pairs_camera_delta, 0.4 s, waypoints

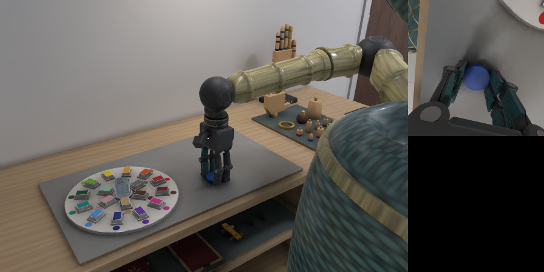R 31 103 1033, 0 90 44, -57 -36 74, 46. Camera 578, 0 -90 -44

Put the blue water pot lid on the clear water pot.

position x=-20 y=-23 z=-20 grip=-8
